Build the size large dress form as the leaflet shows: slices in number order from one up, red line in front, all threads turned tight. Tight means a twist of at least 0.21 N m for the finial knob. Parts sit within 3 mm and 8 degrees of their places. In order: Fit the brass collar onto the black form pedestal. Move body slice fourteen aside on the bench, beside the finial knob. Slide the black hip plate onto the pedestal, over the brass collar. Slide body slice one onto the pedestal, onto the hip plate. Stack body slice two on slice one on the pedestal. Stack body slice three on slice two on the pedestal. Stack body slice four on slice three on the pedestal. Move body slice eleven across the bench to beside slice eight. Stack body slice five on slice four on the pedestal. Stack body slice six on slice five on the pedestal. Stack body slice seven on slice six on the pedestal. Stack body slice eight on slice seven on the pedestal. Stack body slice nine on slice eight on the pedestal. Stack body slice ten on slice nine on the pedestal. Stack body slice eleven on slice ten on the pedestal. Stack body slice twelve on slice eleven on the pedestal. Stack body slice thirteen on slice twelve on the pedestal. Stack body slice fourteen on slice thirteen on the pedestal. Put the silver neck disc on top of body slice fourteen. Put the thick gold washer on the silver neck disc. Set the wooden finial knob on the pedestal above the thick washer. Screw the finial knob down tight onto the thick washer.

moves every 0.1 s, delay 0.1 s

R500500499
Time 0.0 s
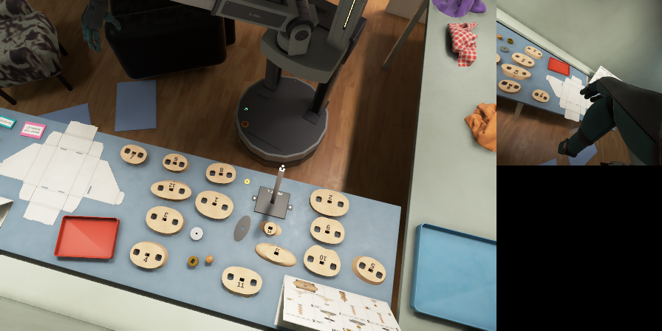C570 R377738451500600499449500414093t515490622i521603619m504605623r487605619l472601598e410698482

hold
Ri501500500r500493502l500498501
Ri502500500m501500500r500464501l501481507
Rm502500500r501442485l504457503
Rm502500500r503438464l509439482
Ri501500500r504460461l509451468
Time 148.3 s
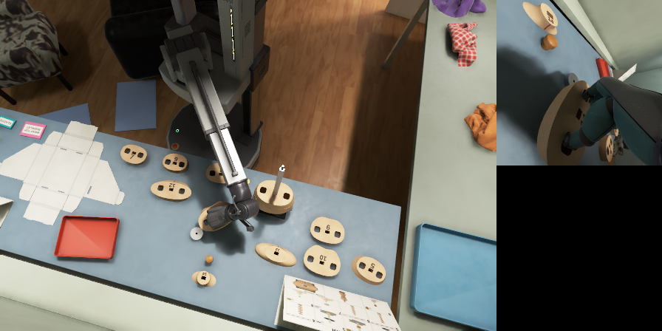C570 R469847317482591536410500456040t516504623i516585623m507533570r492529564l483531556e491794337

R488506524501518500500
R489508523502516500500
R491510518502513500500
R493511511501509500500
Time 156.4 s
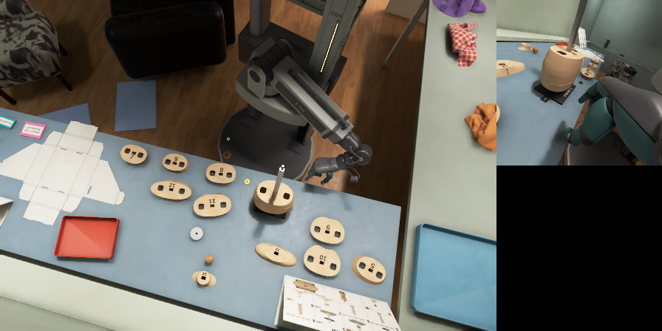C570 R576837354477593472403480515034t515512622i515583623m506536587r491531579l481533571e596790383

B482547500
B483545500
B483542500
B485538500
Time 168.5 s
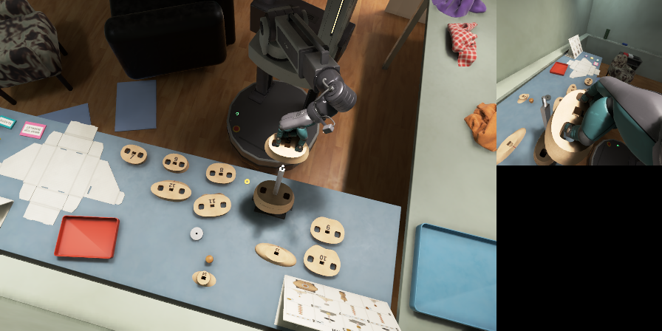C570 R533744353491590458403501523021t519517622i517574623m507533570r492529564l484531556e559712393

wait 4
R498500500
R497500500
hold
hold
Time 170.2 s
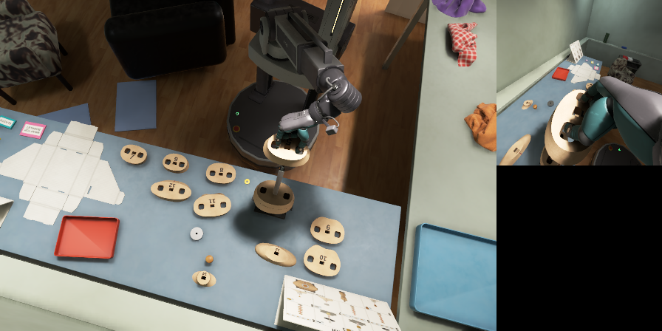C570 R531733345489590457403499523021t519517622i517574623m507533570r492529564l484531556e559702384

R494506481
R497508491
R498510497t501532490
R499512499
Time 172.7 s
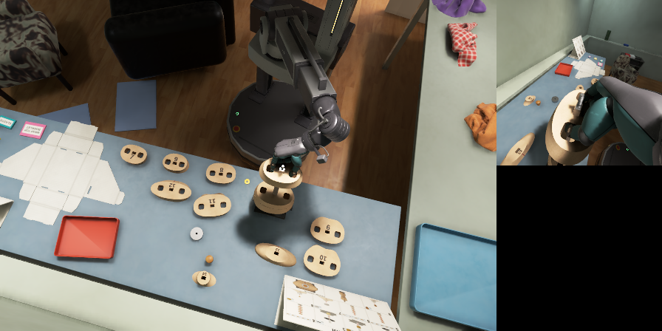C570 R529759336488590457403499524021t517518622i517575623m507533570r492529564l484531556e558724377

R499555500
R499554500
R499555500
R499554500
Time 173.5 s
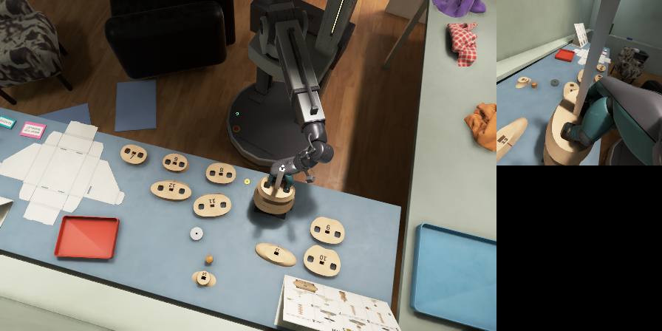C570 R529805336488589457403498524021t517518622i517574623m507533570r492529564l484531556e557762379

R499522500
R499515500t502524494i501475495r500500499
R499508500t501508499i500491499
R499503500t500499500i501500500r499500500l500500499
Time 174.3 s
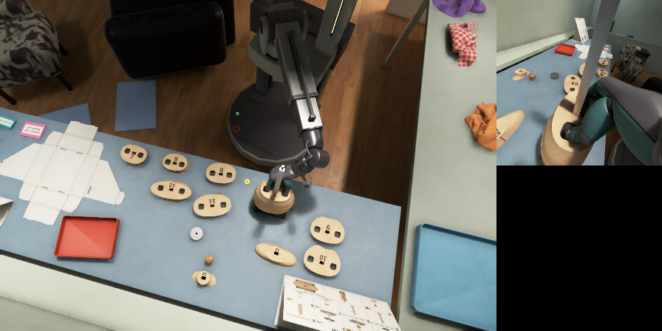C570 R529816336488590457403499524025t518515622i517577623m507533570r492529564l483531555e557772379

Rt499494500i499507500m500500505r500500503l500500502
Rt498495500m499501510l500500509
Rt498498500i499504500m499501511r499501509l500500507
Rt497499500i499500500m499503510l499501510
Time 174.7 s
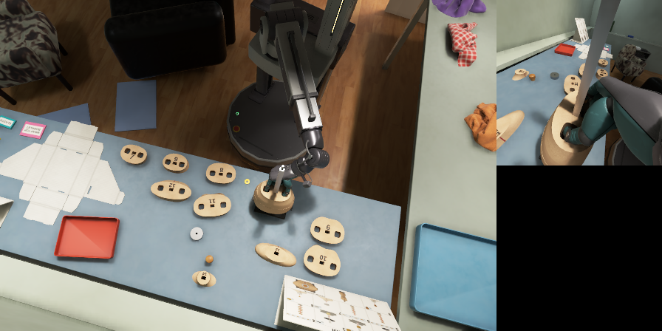C570 R529816336488590457403499524031t517512622i516584623m507533577r492529568l483530560e557772379

R500498501i499499500m500503507l500501507
R500493504t497502500m500502506r500502506l500502507
R501483508t499504500i499497500
R501474514499500500500
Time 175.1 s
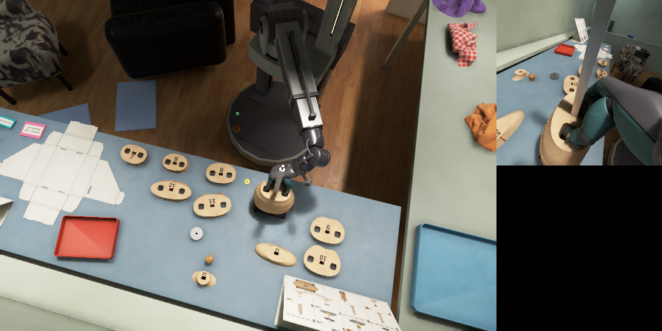C570 R530814337488590457403499524032t515512622i515583623m506536586r491531577l482532568e557771379

R496468525
R486467532t500502499i500498500r500500499
R470477530t501512498i501488500m500499497r500499496l501500498
R456490524500500500500t500499500i500499500m500501500r500500499l500500501
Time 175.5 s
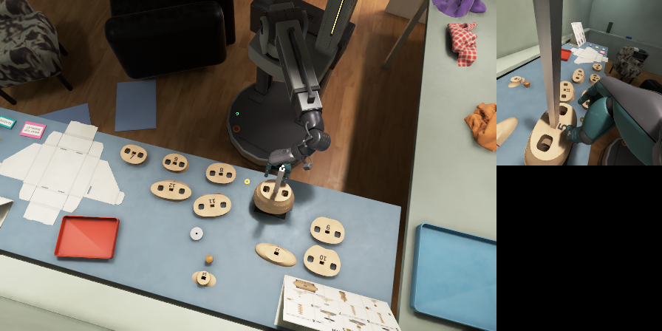C570 R526801348489589456403499524026t515517622i515579623m506536587r492531578l482532570e555760390

R446500514t500504499i500494500m500500499r500500499l500500501
R443505505t499496501i499503500m500501501r500500501
R443508498499500501500t500496500i500504499
R443511496i500505500
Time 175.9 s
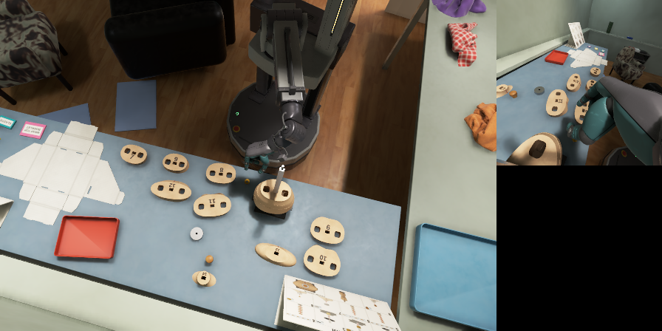C570 R504801353489589456403500523021t515520622i515575623m506536586r492531578l482532570e539759397

R444513495t500497500
R443514495499500500500
R444516496499499500500
R444518497
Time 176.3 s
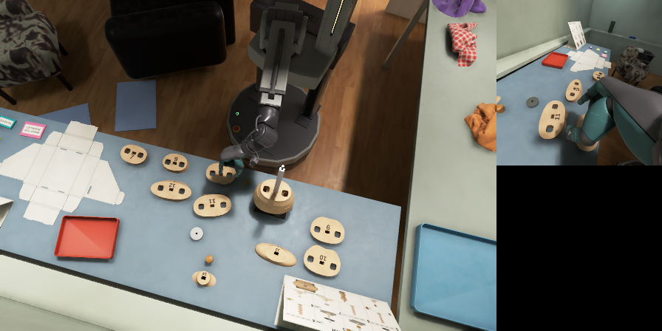C570 R480807351490589455403500522027t515516622i515579623m506536586r492531578l482532570e519763395

R445518500499500501500
R446520503
R447522507499500501500
R448524511
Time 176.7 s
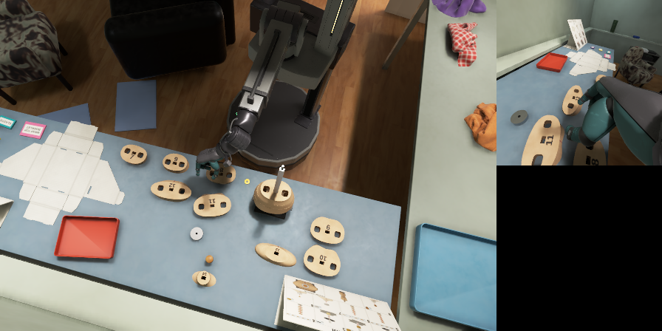C570 R457815351490588454402500522027t515516622i515579623m506536586r492531578l482532570e500770395

R451524517499500501500
R454526522499500500500
R457528527499500500500
R460529531
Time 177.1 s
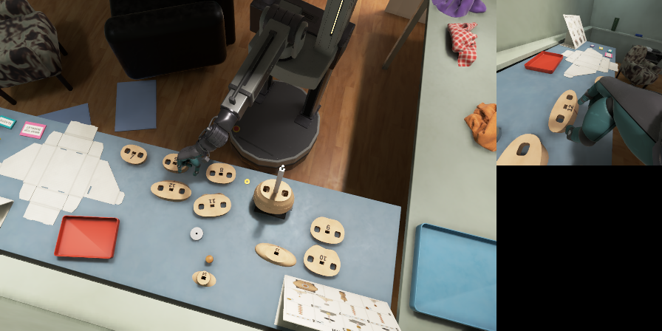C570 R437825359490587452402501521027t515516622i515579623m506536586r492531578l482532570e483779401

R466530535
R471531537500500500500
R476531537
R482529533499500500500
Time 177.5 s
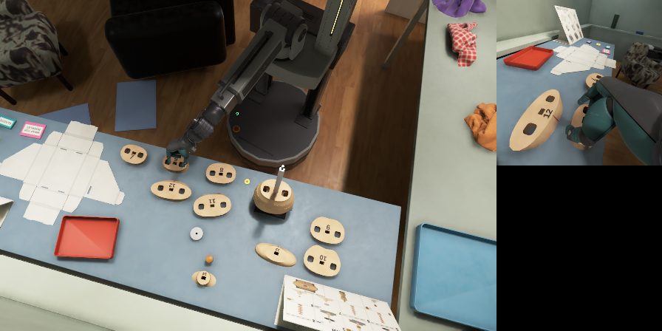C570 R423838374490587452402501521027t515516622i515579623m506536586r492531578l482532570e472789413

R489524523
R494519513
R497512505
hold
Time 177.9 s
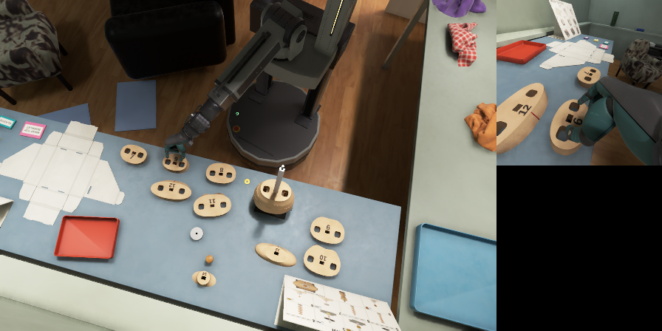C570 R419847382490586451402501520027t515516622i515579623m506536586r492531578l482532570e468797422

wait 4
R500501499
hold
hold
R500501500
R499506499
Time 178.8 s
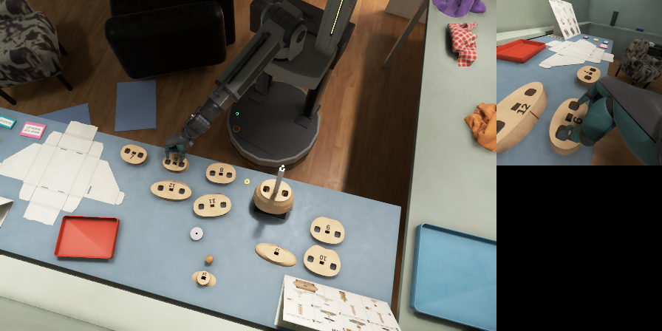C570 R419848382490587451402501521027t515516622i515579623m506536586r492531578l482532570e467798422

R498511498500499500500
R497515496
R497517494500498500500
R497515493
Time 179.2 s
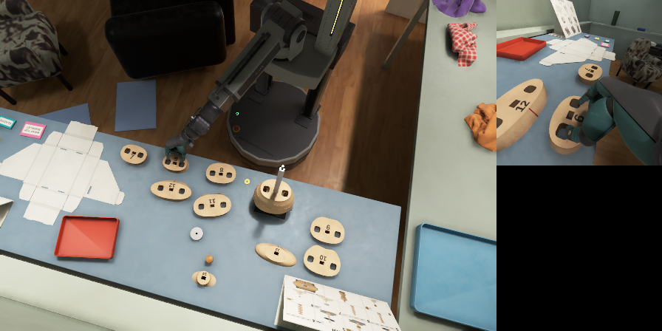C570 R419852381491586451402501520027t515516622i515579623m506536586r492531578l482532570e467802421

R498511494t500502500i500504500
R499509495t500506500i500501500
R499508496t500509500i500497500
R499506497t499510500i500492500
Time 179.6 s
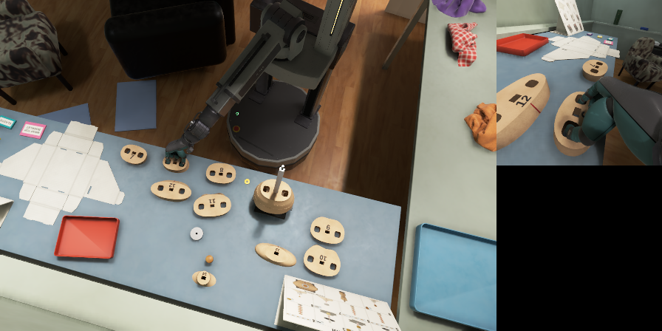C570 R418857379491586451402501518026t516518622i515581623m506536586r492531578l482532570e465806419

Rt499496500
Ri500494500
Ri500493500
Ri500492500
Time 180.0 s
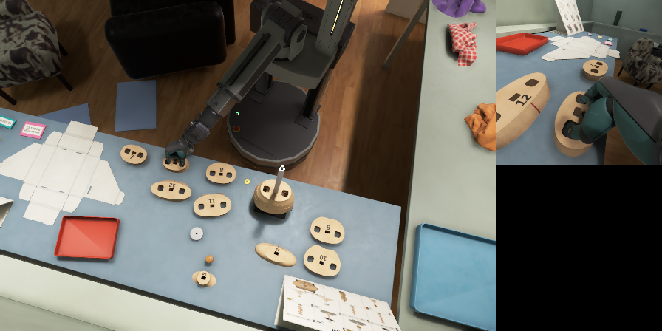C570 R418857379491587452402500519022t516518622i515573623m506536586r492531578l482532570e465807418

Rt499508499i500490499
Rt501521495i503480495m500498497r500499497l501500498
Rt502532490i505470490m500498496r500499496l502499496
Rt503533489i505468489m500498496
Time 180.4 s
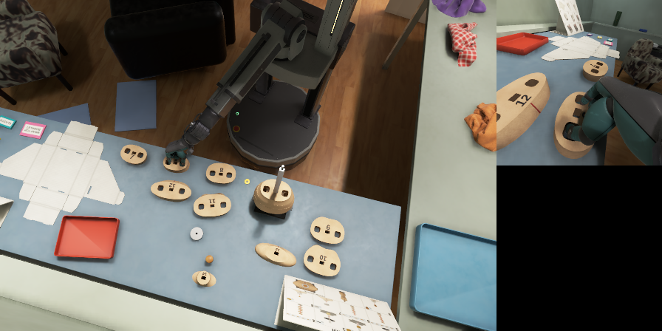C570 R418858379491587452402500519019t515518622i515568623m506536586r492531577l482532570e465807418

Rm500498496r500499496l502499496
Rm500498496r500499496l501499496
R500504498m500499496l501499496
R499499498m500499496r501499496l501499496
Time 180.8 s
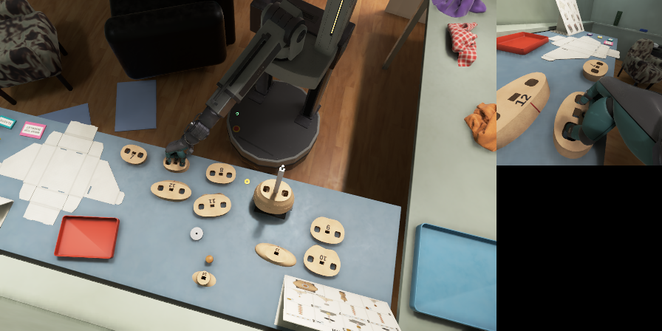C570 R418858379491587452402500518016t516519622i518567623m506533581r491530575l484531564e465807418

R499492498m501499496r501499496
R500479499t502530490i502472491m501499496r501499496l500500498
R502467499t503521494i500480495m500499496r500499496l500500498
R510460494500501500500t503515497i499486497m500499496r500499496
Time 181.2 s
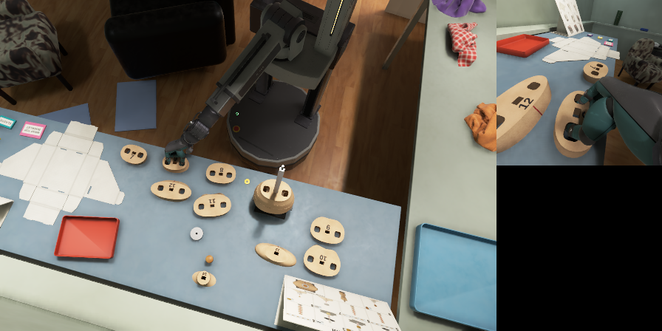C570 R418853378491587451402501518016t515519622i518567623m507532576r492529571l484530560e466803419

R519457488r500499496l500501499
R526458484t503518496i502482496m500500497r500499496l500501499
R529460482501500500500t502522494i503479495m500501498r500500496
R530461482t502525492i503476493l500501499
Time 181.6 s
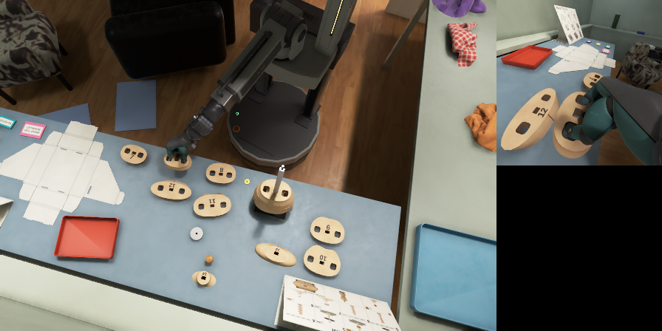C570 R425835374491587451402500519016t517519622i515568623m507531572r492528567l484530558e473788416

R531462482t502528491i504473492m500501499r500500497
R532461481t502531489i505470490r500500497
R531461481501500499500t502533489i505469490
R530460482i505469489r500501498
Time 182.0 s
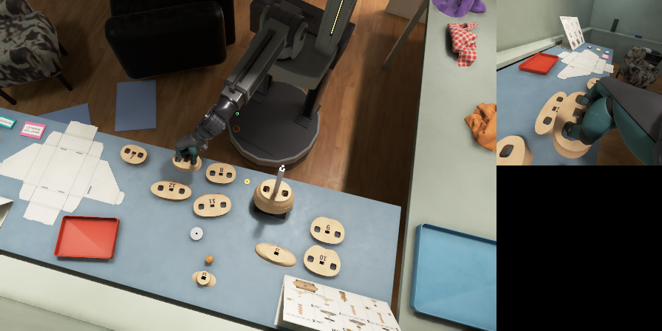C570 R439818367490587452402500520016t517519622i516567623m507532570r492528565l484531556e484774410

R530460483501501500500
R529459485
R529458485
R528457486501500499500
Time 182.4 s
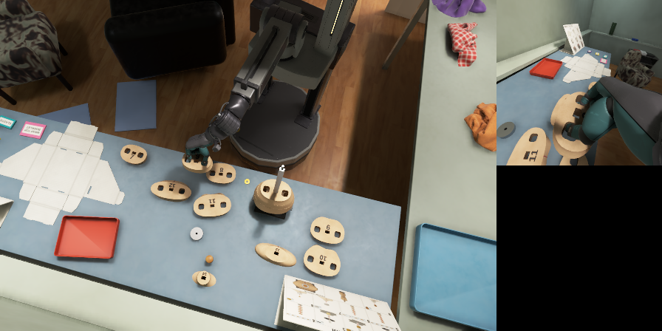C570 R453801360490588454402500521016t516519622i515567623m507533570r492529564l484531556e495760404

R527457487
R527456487
R527457488
R528456489501500499500
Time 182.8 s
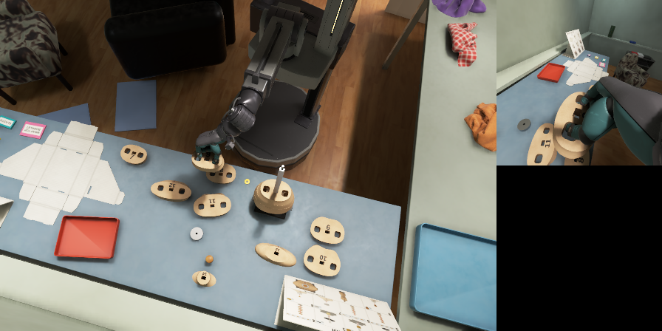C570 R465782355490589455402500521016t516519622i515567623m507533570r492529564l484531556e505744398

R528456490
R528457490
R530457489
R531459489501501500500
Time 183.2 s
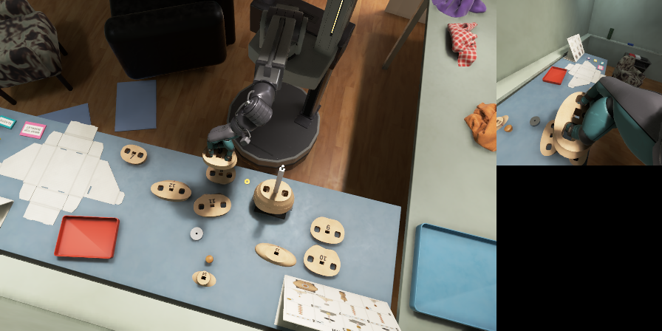C570 R478763351491589456402500521016t516519622i515567623m507533570r492529564l484531556e515728394

R533460489
R535462488
R537465487
R539468487501500499500
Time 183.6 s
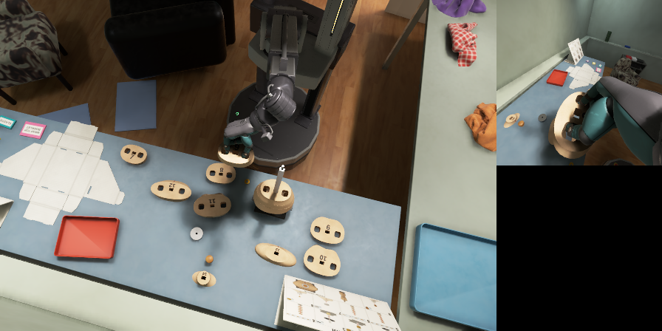C570 R493745347490590457403500522016t516519622i515567623m507533570r492529564l484531556e527713388

R541470486
R543475485
R545481483
R543490484
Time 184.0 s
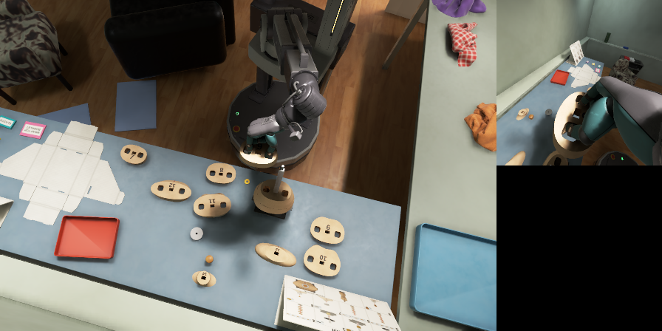C570 R512733341490590458403500523016t516519622i515567623m507533570r492529564l484531556e542701381

R538500485
R525509489
R512514494
R503511498t502530489i505472491
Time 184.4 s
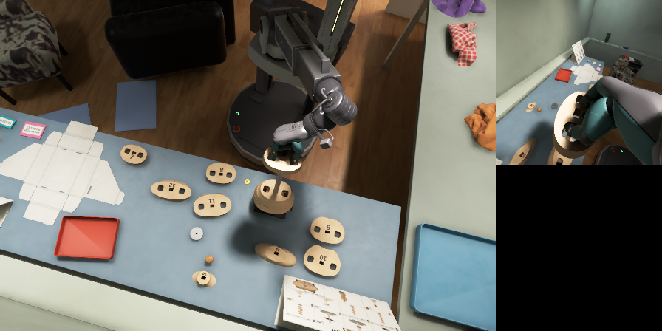C570 R528732336490590458403500523016t516519622i515567623m507533570r492529564l484531556e556700376

R500505499t501521494i503481495m500500499r500500498
Rt500515496i502487497
hold
R498500500
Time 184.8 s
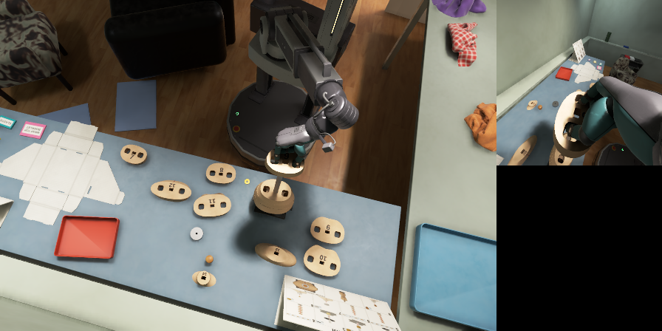C570 R529735335490590458403500523016t516519622i516568623m507533570r492529564l484531556e557703375

Rt501515497i501485497
hold
hold
hold
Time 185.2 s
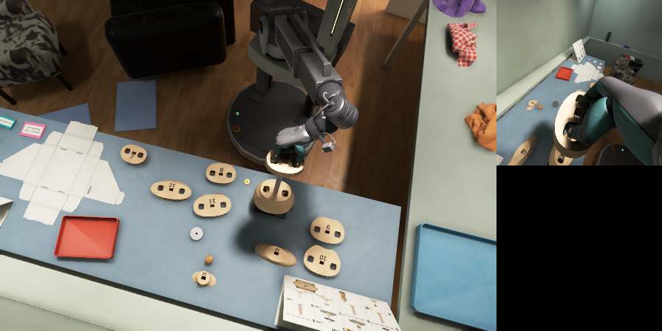C570 R529735335490590458403500522017t515519622i515568623m507532569r492529564l484531556e557703376

R497499500
hold
hold
hold
R498501500500501500500
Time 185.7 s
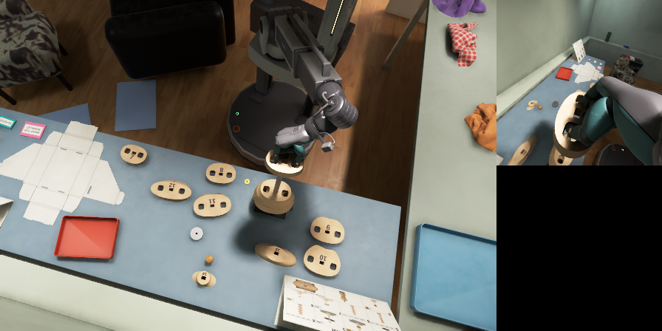C570 R529735335490590458403500522017t515519622i515568623m507532569r492529564l484531556e557702376

R498503500499503501500
R499505500499503501500
R499507500499502501500
R498513500
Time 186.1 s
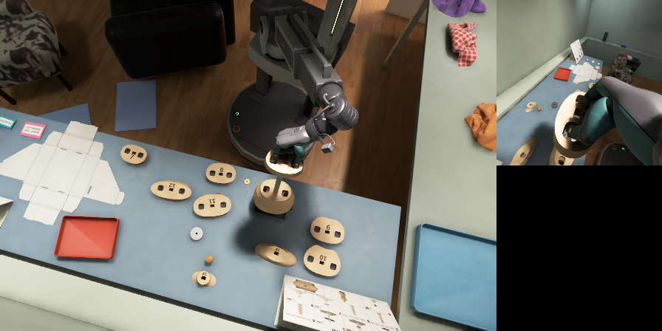C570 R529736335488589457403499526017t515519622i515568623m507532569r492529564l484531556e557704375

R498519500500501500500
R499518500
R499514500
R498509500
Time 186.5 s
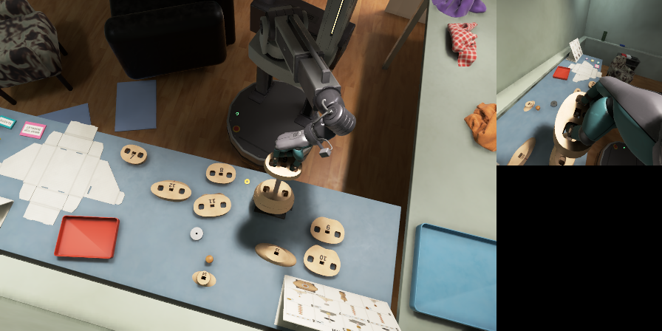C570 R529743335487589457404499527017t515519622i515568623m507532569r492529564l484531556e558710375

R498507500
R499504499
R499502499
hold
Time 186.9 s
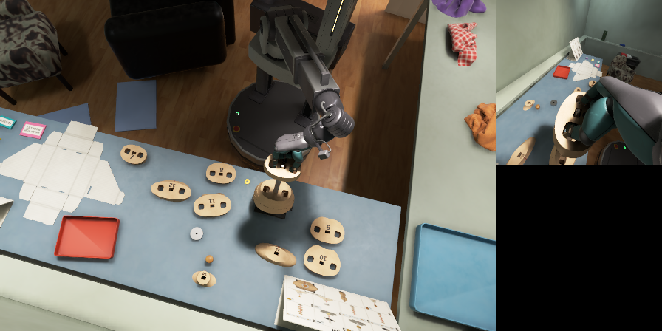C570 R529746335487589457404499527017t515519622i515568623m507532569r492529564l484531556e558713376

hold
R499507500
R499515500
R498527500
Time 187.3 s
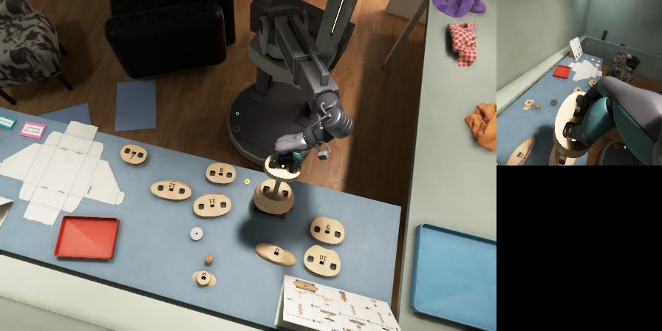C570 R529748335487589457404499527016t516519622i515568623m507532569r492529564l484531556e558714375

R498537500
R499544500t502517496i503483497m500500501
R499547499t502520495i503480496
R499549499t502523493i503477494
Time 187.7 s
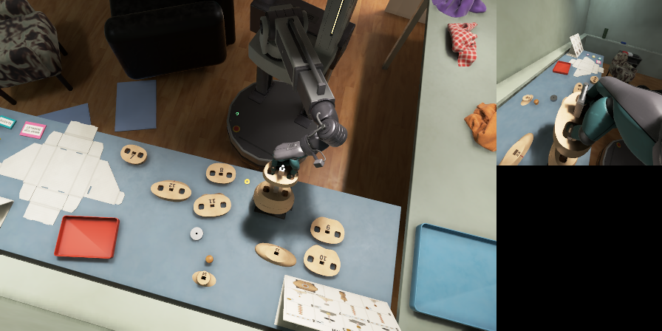C570 R529765335487589457404499527016t516519622i515568623m507532570r492529564l484531556e557727376

R499550500t502526492i504474493
R499550500t503529490i505471491
R499550500t503532488i506468489
R499547499t503532489
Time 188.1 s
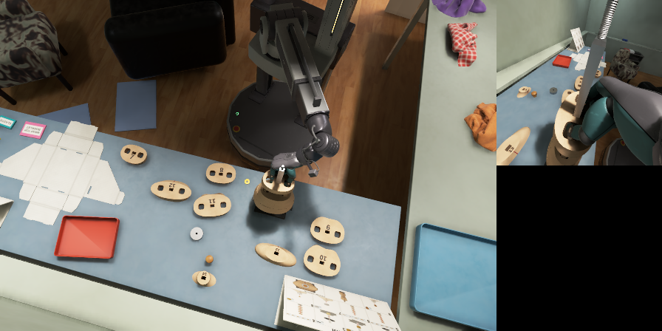C570 R529787335487589457404499527016t516520622i517568623m507532570r492529564l484531556e557745377

R499544499i504468489
R499536500
R499527500
R499519500
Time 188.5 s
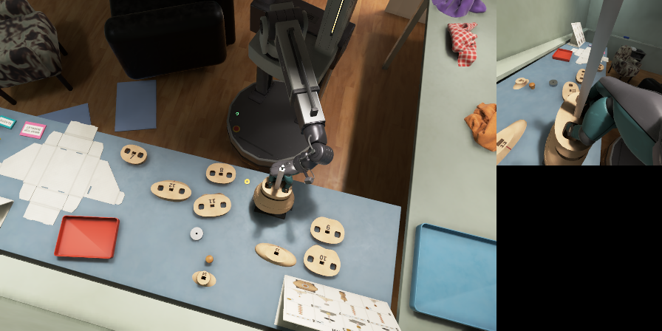C570 R529804335487589457404499527016t516520622i515567623m507532570r492529564l484531556e557761377

R499514500t502525492i504476493r500500499
R499507500t501509499i501492499
R499503499t500499500i500501500r499500500l500500499
Rr499500500l500500499
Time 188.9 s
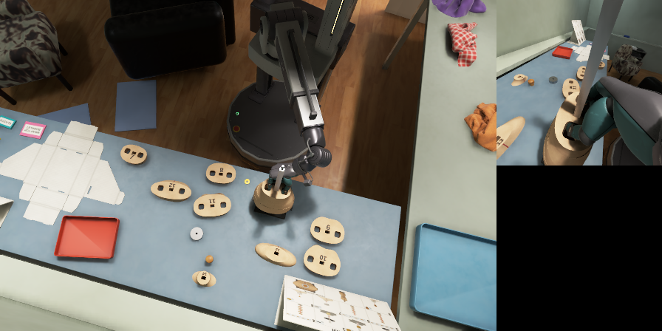C570 R529809335487589457404499527017t516519622i515569623m507532570r493529564l484531556e557766377

Rt500499500r500500499l500500501
Rt500499500i500500499r501500500l500500501
Rt500497500i500502500
R499500500t500495500i500508500m500500504r500500503l500500502
Rt500497500i500510500m500500507r499500503l500500508
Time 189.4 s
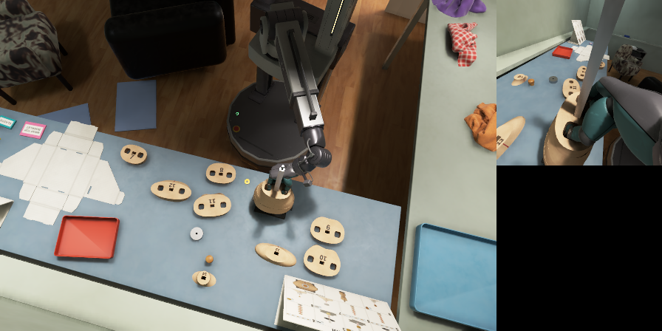C570 R529809335487589457404499527020t515517622i515571623m507532570r493529564l483531556e557766377

Ri500507500m499502510r499501509l499500510
R499500500t499499500i500502500m499501506l499501510
R499497501m499503509l499501505
R500492504t499498500i499500500r500501503l500501502
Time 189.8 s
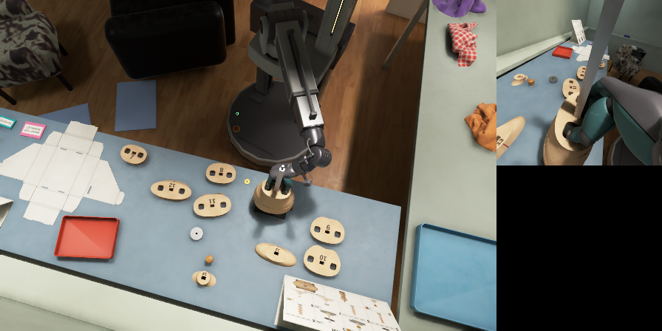C570 R529809335487589457404499527026t516515622i515580623m506533579r492529573l482531565e557766377

R501484508t500499500i500501500m500503506r499501503l500501502
R500476514t500501500
R496471525r499501502l500500504
R487472533i500499500
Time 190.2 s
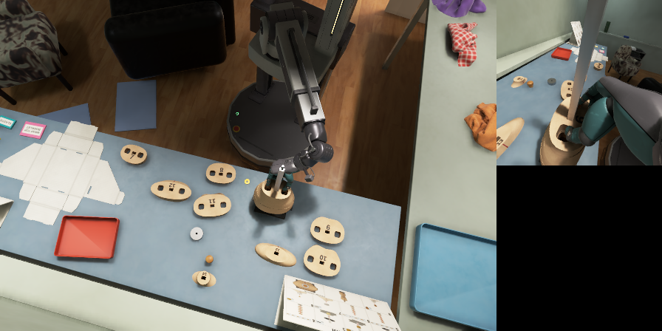C570 R529803339487589457404499527029t515514622i515580623m506536586r491530577l482533568e558761381

R473482533
R459493527
R450503516499501500500
R446508506
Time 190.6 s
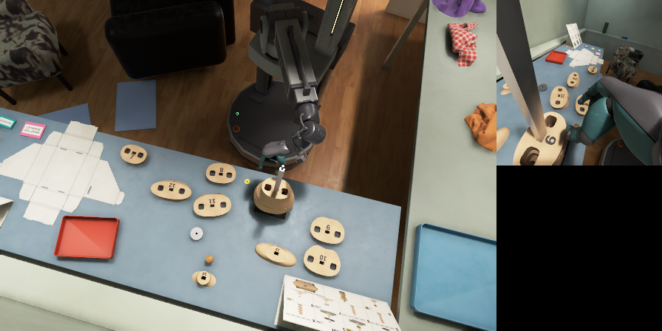C570 R519794352487589457404499527028t515515622i515580623m506536586r491531578l482532570e549754394

R446511500
R446512497
R445513497
R445513498499501501500
